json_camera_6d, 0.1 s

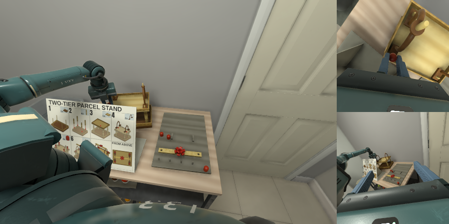R 370 130 167, -49 -51 71, 87 -22 44, 110. L -315 -43 675, -10 59 80, 93 -23 28, 20. Base. Head 34 40. Camera 1408, 0 -76 -65
{"right": {"position": [0.370, 0.130, 0.167], "rotation": [0.067, -0.831, -0.552, 0.871, -0.221, 0.439], "gripper": 0.110}, "left": {"position": [-0.315, -0.043, 0.675], "rotation": [-0.347, -0.778, 0.524, 0.932, -0.227, 0.281], "gripper": 0.020}, "base": [0.000, 0.000, 0.000], "head": [0.598, 0.704]}

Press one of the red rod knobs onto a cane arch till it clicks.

{"right": {"position": [0.370, 0.130, 0.167], "rotation": [0.068, -0.831, -0.552, 0.871, -0.221, 0.439], "gripper": 0.110}, "left": {"position": [-0.315, -0.037, 0.681], "rotation": [-0.348, -0.779, 0.522, 0.932, -0.227, 0.282], "gripper": 0.000}, "base": [0.000, 0.000, 0.000], "head": [0.595, 0.703]}
